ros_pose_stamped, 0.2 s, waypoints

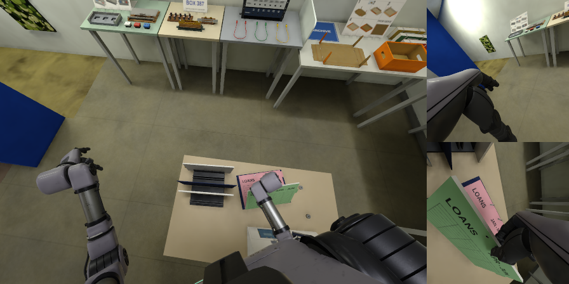R 138 -352 963, -62 -35 -70, 78 -19 -60, 1, tips 15 38 124, 21 54 125, 5 54 125, -12 43 55, -28 40 51. L 575 432 1166, 14 -6 -99, -92 -39 -11, 96, tips 15 12 123, 26 -105 124, 5 -106 125, -16 -106 122, -40 -102 103. Base. Camera 212 -21 1820, 34 -13 -93, -37 -93 0
right_pose: {position: {x: 0.1382, y: -0.3520, z: 0.9630}, orientation: {x: -0.674, y: -0.631, z: 0.374, w: 0.094}}
right_gripper: {position: 0.0008}
right_thumb: {thumb_x: 0.0148, thumb_y: 0.0384, thumb_z: 0.1241}
right_index: {index_x: 0.0211, index_y: 0.0543, index_z: 0.1249}
right_middle: {middle_x: 0.0050, middle_y: 0.0541, middle_z: 0.1252}
right_ring: {ring_x: -0.0118, ring_y: 0.0435, ring_z: 0.0553}
right_little: {little_x: -0.0277, little_y: 0.0400, little_z: 0.0505}
left_pose: {position: {x: 0.5750, y: 0.4323, z: 1.1656}, orientation: {x: -0.830, y: 0.553, z: -0.074, w: 0.014}}
left_gripper: {position: 0.0960}
left_thumb: {thumb_x: 0.0150, thumb_y: 0.0120, thumb_z: 0.1231}
left_index: {index_x: 0.0259, index_y: -0.1055, index_z: 0.1244}
left_middle: {middle_x: 0.0050, middle_y: -0.1062, middle_z: 0.1253}
left_ring: {ring_x: -0.0161, ring_y: -0.1063, ring_z: 0.1217}
left_little: {little_x: -0.0397, little_y: -0.1020, little_z: 0.1032}
base: {forward: 0.0000, left: 0.0000, turn_left: 0.000}

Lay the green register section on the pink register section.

right_pose: {position: {x: 0.1656, y: -0.3589, z: 0.9463}, orientation: {x: -0.649, y: -0.634, z: 0.397, w: 0.137}}
right_gripper: {position: 0.0000}
right_thumb: {thumb_x: 0.0205, thumb_y: 0.0745, thumb_z: 0.1041}
right_index: {index_x: 0.0191, index_y: 0.0307, index_z: 0.1121}
right_middle: {middle_x: 0.0050, middle_y: 0.0440, middle_z: 0.1202}
right_ring: {ring_x: -0.0116, ring_y: 0.0427, ring_z: 0.0556}
right_little: {little_x: -0.0275, little_y: 0.0400, little_z: 0.0505}
left_pose: {position: {x: 0.5753, y: 0.4320, z: 1.1657}, orientation: {x: -0.830, y: 0.553, z: -0.075, w: 0.014}}
left_thumb: {thumb_x: 0.0150, thumb_y: 0.0119, thumb_z: 0.1231}
left_index: {index_x: 0.0259, index_y: -0.1054, index_z: 0.1244}
base: {forward: -0.0001, left: -0.0001, turn_left: 0.000}
